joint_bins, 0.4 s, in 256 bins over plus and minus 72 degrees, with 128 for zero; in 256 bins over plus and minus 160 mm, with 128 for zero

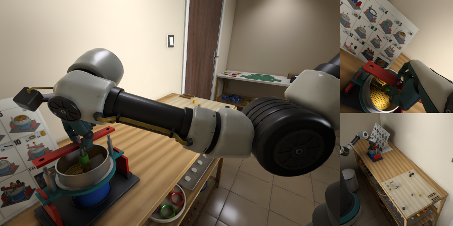R joints 31 -4 74 -23 -73 34, 603 -252 174, 2 1 -100, 85 -53 1, 11, tips 17 29 107, 18 64 108, 6 45 63, -10 43 56, -22 41 51. Torso joints 455. Base. Camera 352 65 425, 7 -91 -41, -100 -9 2

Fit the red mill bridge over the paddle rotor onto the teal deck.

126 129 125 130 133 128 0 128 128 128 128 128 128 128 128 128 128 128 128 128 128 128 128 128 128 128
